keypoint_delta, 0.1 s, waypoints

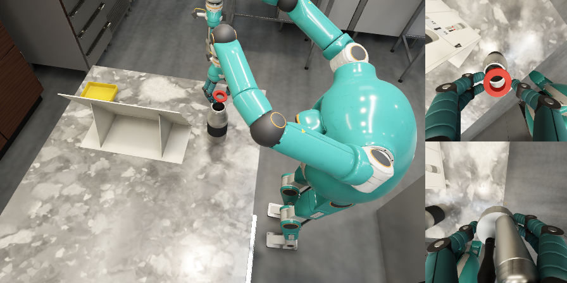R 18 737 990, -1 100 0, 5 1 100, 59, tips 0 -37 145, 12 37 146, -12 40 146. L 42 746 710, 0 100 0, 88 0 47, 44, tips 0 34 146, 12 -27 147, -12 -27 147. Base. Camera 1912, 2 82 57, 100 -2 0

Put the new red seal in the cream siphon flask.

R500499500501501515500501486t500536487i500471493m500472494 L497518497496499498503499503t500498499i500503500m500502499 B501500500
